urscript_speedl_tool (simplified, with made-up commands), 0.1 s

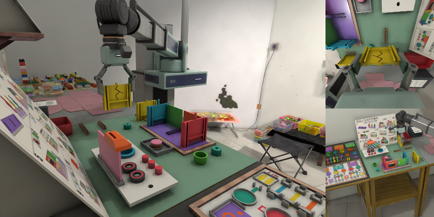R -141 124 601, 0 100 0, -83 0 -56, 87. Camera 269, 0 28 96, 100 -1 0

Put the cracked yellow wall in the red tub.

speedl(in_tool([-0.125, 0.201, 0.018, 0.03, 0.02, 0.03]), a=5)
rq_move(44)
